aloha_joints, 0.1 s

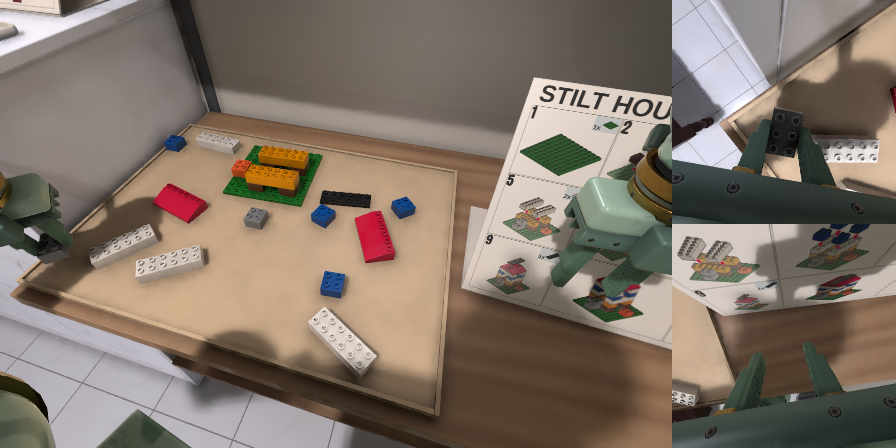R joints 106 33 -83 106 135 -121 -79, 496 -126 131, 0 0 -100, 23 -97 0, 43. L joints 130 129 -107 130 107 -116 93, 270 559 60, 15 19 -97, 80 -60 0, 30. Torso joints 210. Base. Head 27 48. Camera 194 36 441, 60 30 -74, 45 -89 0
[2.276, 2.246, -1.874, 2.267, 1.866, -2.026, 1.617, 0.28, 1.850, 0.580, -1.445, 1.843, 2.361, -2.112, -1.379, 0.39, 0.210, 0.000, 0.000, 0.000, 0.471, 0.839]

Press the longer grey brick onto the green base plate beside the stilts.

[2.265, 2.050, -1.844, 2.245, 1.966, -2.051, 1.715, 0.00, 1.852, 0.580, -1.444, 1.842, 2.363, -2.112, -1.379, 0.39, 0.210, 0.000, 0.000, 0.000, 0.470, 0.839]
